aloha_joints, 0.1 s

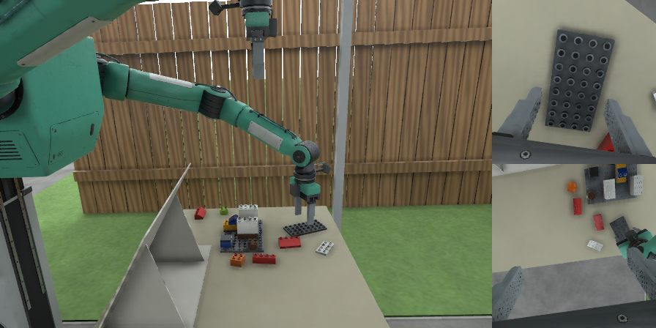R joints 113 15 -91 84 -68 97 -110, 578 7 504, 0 0 -100, 0 100 0, 110. L joints 75 22 -102 56 88 -67 -123, 725 191 48, 0 0 -100, 34 -94 0, 67. Torso joints 708. Base. Camera 548 -773 521, -1 96 -29, 100 -1 -4
[1.302, 0.376, -1.784, 0.979, 1.529, -1.167, -2.151, 0.61, 1.973, 0.257, -1.589, 1.463, -1.194, 1.694, -1.915, 1.00, 0.708, 0.000, 0.000, 0.000]

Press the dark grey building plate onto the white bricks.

[1.296, 0.372, -1.784, 0.971, 1.528, -1.163, -2.155, 0.61, 1.973, 0.257, -1.589, 1.463, -1.194, 1.695, -1.915, 1.00, 0.708, 0.000, 0.000, 0.000]
